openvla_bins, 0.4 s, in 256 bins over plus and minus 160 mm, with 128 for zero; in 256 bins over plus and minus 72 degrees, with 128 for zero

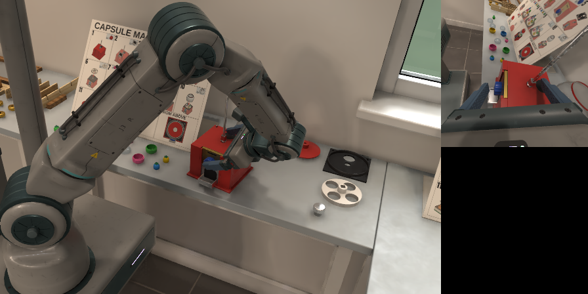R -1 3 1096, -62 8 78, 50 -73 48, 106. Base. Camera 718, 7 -83 -56

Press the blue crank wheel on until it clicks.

124 129 133 128 128 128 245 128 128 128
